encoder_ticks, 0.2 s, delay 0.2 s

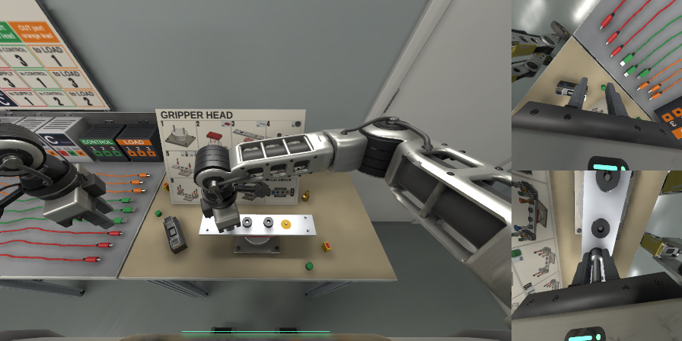R joints 76 3 -95 101 -105 87 170, 312 71 938, 0 0 -100, -94 -33 0, 21. L joints 89 90 -100 130 -97 82 163, 301 350 990, 0 0 -100, 84 54 0, 34. Torso joints 490. Base. Head 0 49. Camera 118 0 1360, 66 0 -75, 0 -100 0
2907,2078,964,3194,849,3036,3978,21,3064,3071,916,3526,948,2980,3906,34,490,0,0,2048,2048,2603

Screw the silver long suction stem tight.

2907,2078,963,3194,849,3036,3978,35,3064,3071,916,3526,948,2980,3906,34,490,0,0,2048,2048,2602
